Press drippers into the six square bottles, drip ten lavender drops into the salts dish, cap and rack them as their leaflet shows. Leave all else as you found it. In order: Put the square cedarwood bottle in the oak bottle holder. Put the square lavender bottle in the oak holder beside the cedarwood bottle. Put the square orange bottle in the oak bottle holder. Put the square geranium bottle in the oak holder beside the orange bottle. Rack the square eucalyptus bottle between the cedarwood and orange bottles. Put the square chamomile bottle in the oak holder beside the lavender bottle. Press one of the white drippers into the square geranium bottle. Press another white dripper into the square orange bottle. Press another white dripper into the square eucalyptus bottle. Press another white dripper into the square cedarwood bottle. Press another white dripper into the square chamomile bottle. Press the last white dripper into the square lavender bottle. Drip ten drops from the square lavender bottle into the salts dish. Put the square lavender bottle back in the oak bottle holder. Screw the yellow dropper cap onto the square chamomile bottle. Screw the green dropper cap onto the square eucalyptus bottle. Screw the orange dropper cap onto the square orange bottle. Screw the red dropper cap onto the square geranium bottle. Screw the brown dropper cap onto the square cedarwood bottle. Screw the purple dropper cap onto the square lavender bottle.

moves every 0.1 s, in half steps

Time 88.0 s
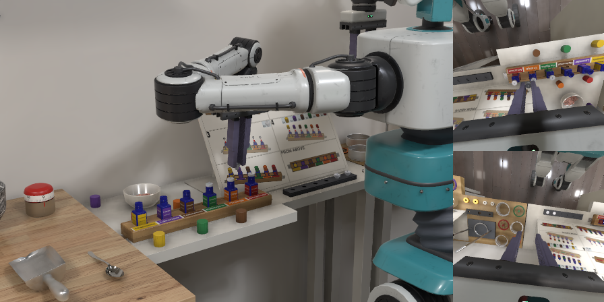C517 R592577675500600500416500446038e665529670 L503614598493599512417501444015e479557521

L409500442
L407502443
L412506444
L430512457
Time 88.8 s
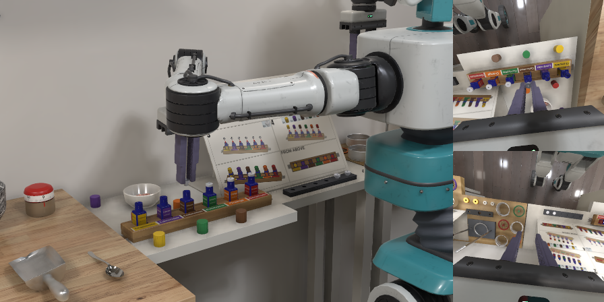C517 R592576675500600500416500446038e665529670 L476617581492599512417500444015e486556499

hold
hold
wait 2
L501512501
L503524503
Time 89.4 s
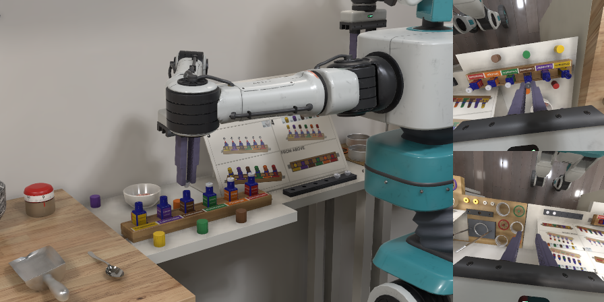C517 R592576675500600500416500446038e664528670 L476619581492599511417500444015e486556499

L503526503
L500522500
L500512500
hold
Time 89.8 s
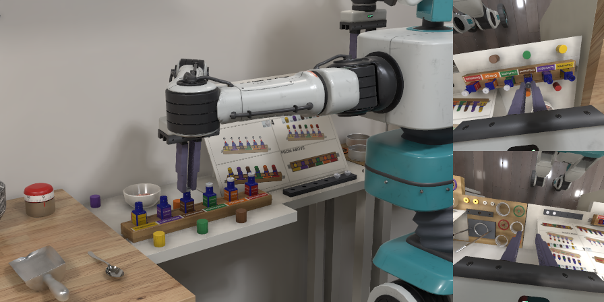C517 R592576675500600500416500446038e664528670 L476622582492599512417500444015e486557499

hold
hold
L500510500
L500516500
L501520499
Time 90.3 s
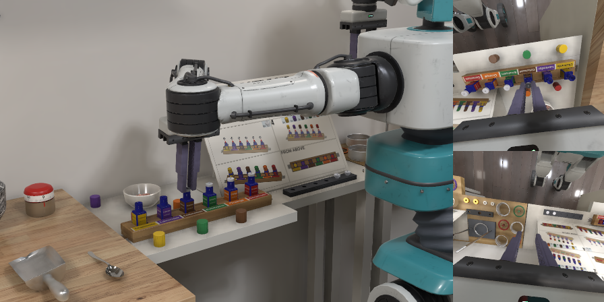C517 R592576675500600500416500446038e664528670 L476623582492599512417500444015e486557499

L501524499
L501524499
L501522499
L501510499
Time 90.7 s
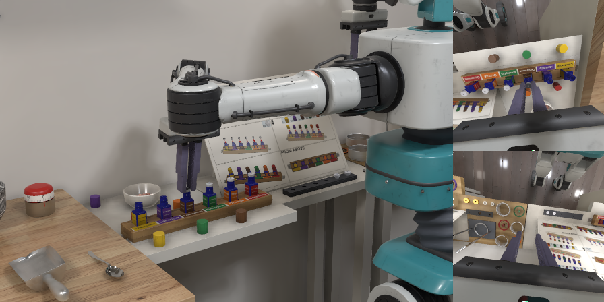C517 R593576675500600500416500446038e665528670 L476623582491599513417500444015e486557499

L501500499
L501498499
hold
L500498500
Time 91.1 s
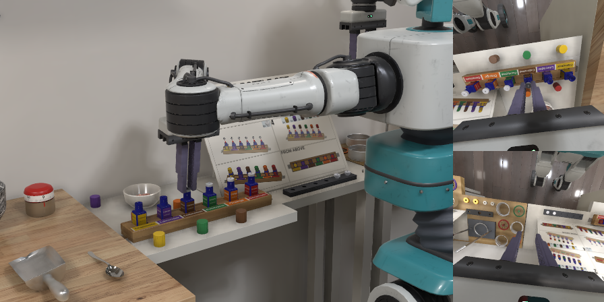C517 R592576675500600500416500446038e664529670 L477623582492599512417500444015e486557499

hold
L500498500500500500511
hold
hold
hold
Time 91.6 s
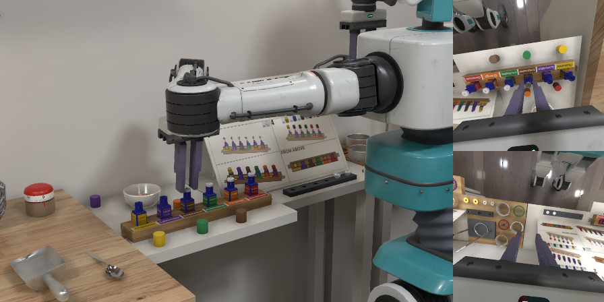C517 R592576675500600500416500446038e664528670 L476622582492599512417500444026e486557499

L501496501
L509474506
L520452514
L544454529
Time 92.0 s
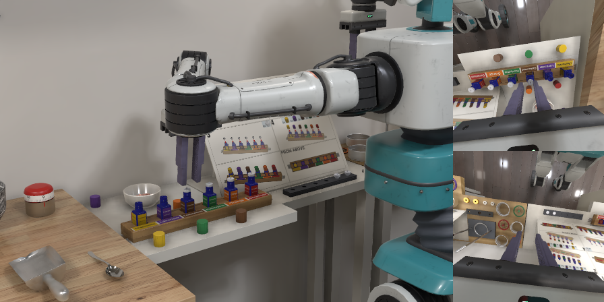C517 R592576675500600500416500446038e664528670 L479617583492599512417500444026e485556500

L571472544e477496555
L584488554e474498572
L588496556e476498582
L590500557e480500587
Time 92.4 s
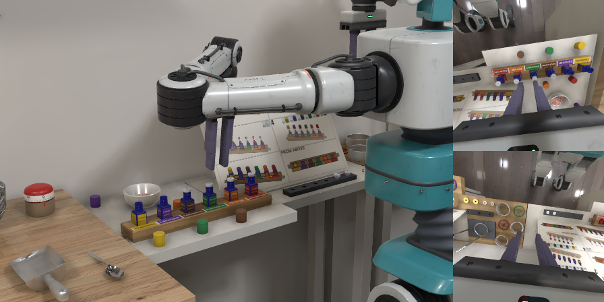C517 R592577675500600500416500446038e664528670 L493613593492599512417500444026e480556515

L590500557e486500595
L590500557e493500605
L588500556e500500606
L588500556e510500607
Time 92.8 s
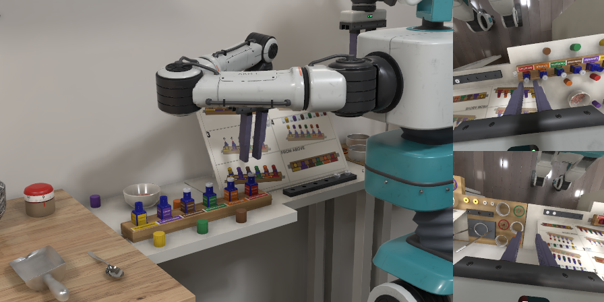C517 R592577675500600500416500446038e664528670 L516613607491599511417499444026e479556538

L590500557e518496607
L590500557
L588500556
L588500556
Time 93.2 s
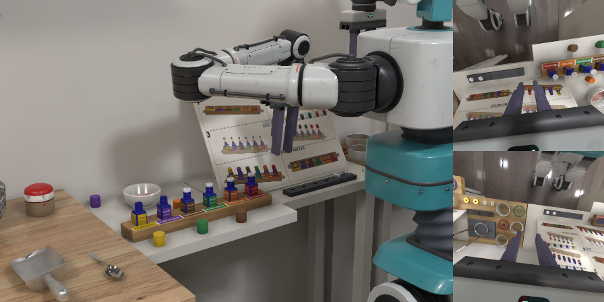C517 R592576675500600500416500446038e664528670 L535613619492599511417499444026e485555563

L588500556
L588500556
L588500556
L588508556e566498576
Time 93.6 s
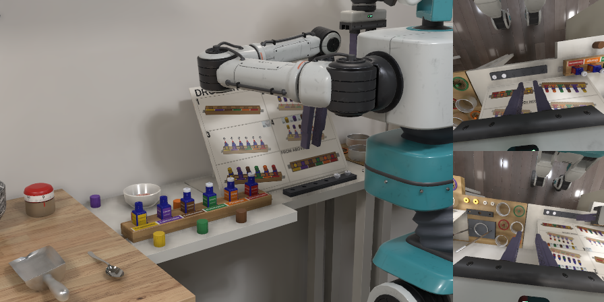C517 R592576675500600500416500446038e664528670 L555613632492599511417499444026e498555584

L584520554e569504567
L571546544e561518552
L554570533e547536535
L530572521e526536517
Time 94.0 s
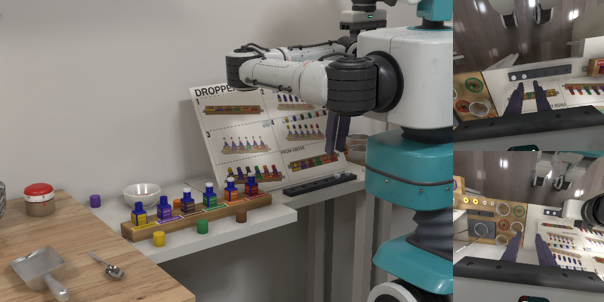C517 R592577675500600500416500446038e665528670 L571622641491599511417499444026e512558596

L511560508
L501536501
L500512500
hold
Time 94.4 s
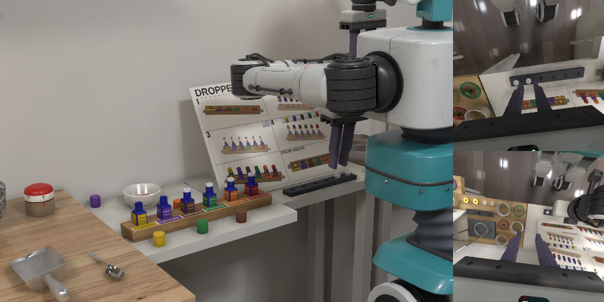C517 R592576675500600500416500446038e665528670 L572631643492599511417500444026e513563597

hold
hold
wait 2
L500514500
L500526500
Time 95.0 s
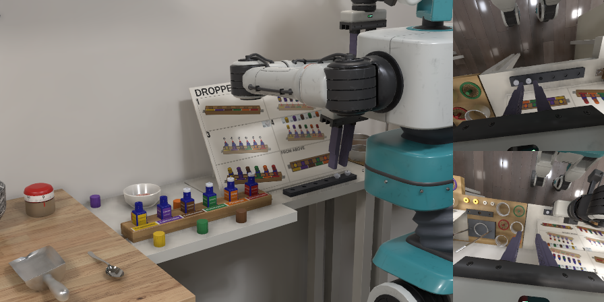C517 R592576675500600500416500446038e665528670 L572631643492599512417500444026e513563596

L500528500
L500524500
L500514500
L500504500
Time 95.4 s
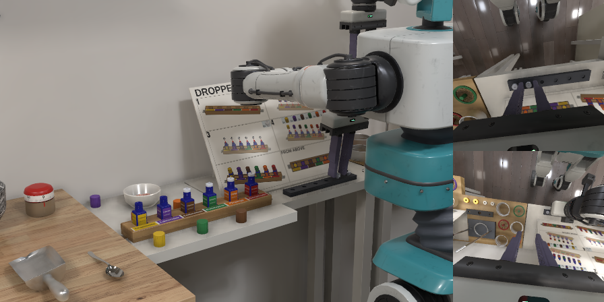C517 R592576675500600500416500446038e665528670 L572637643492599512417500444026e513566596

hold
hold
hold
L499500499
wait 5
L500500500499502499474
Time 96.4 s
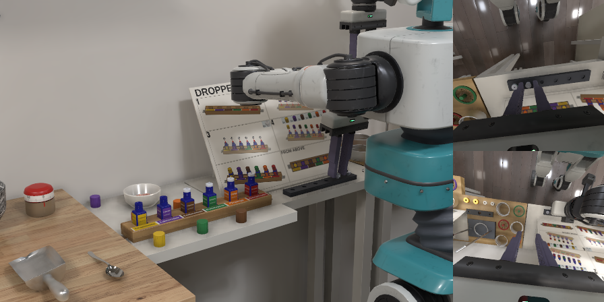C517 R592576675500600500416500446038e665528670 L572637642492599512417500444026e513566596

hold
L500500500500500500500
hold
hold
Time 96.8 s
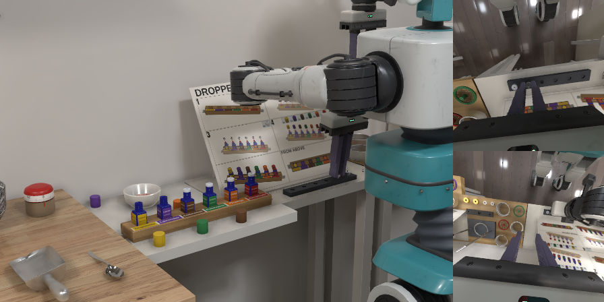C517 R592576675500600500416500446038e665528670 L572637642493599511417500445015e513566596

hold
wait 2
L500476500
L497450500
L489428494
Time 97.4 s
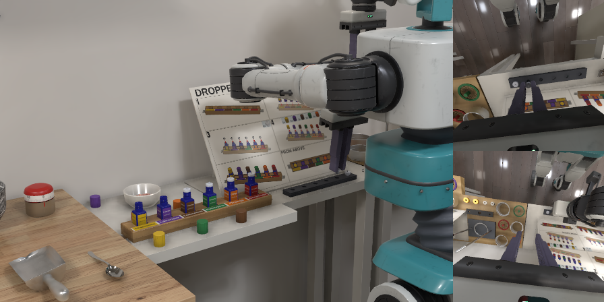C517 R592576675500600500416500446038e665528670 L572633642493599512417500445015e512564596

L477416486
L454426469e456456471
L433446457
L420470450
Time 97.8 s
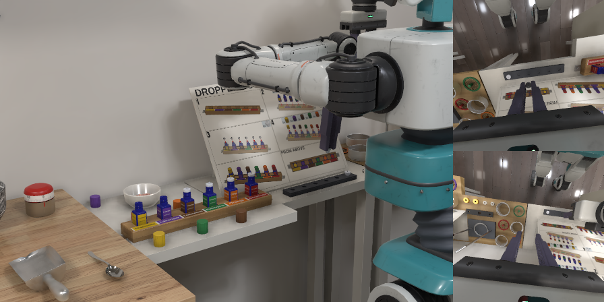C517 R592577675500600500416500446038e665529670 L562616636493599512417501445015e503555589

L413490446
L413500443
L413502443
L412502444
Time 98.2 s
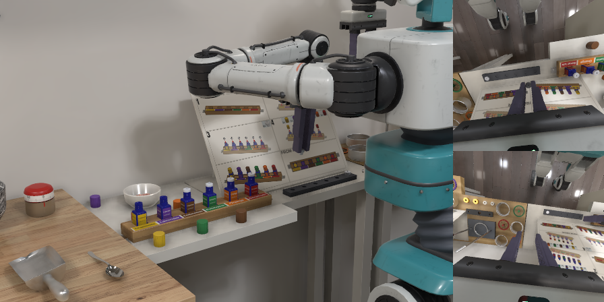C517 R592576675500600500416500446038e665529670 L543614624493599512417501445015e489556571

L412500444
L413500443e461494397
L413500443
L413500446
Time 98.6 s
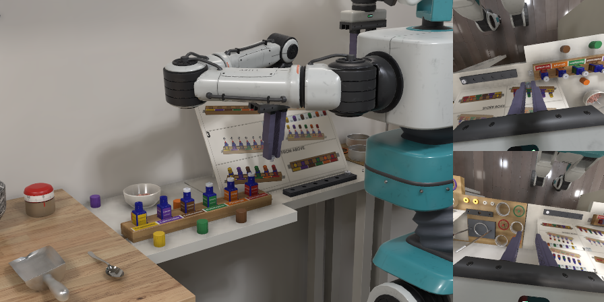C517 R592576675500600500416500446038e665528670 L526614613493599512417501445015e480556547

L412502444
L412502444
L413500446
L413498446
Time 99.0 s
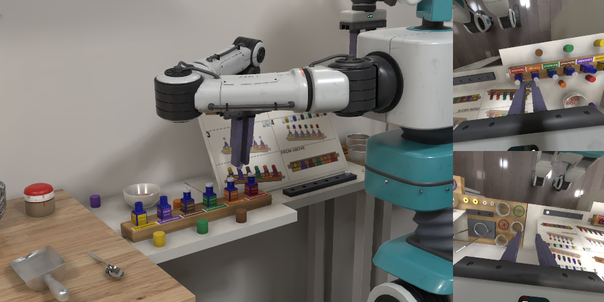C517 R592576675500600500416500446038e665528670 L505614600493599512417501445015e479557524

L413500443
L412500444
L412500444
L412500444
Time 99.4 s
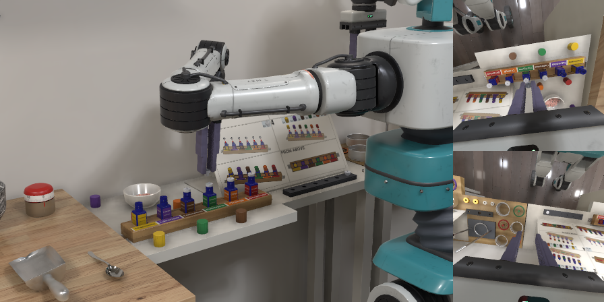C517 R592576675500600500416500446038e665528670 L485614587493599512417501445015e483556505

L413500446
L413500446
L413502443
L413504443
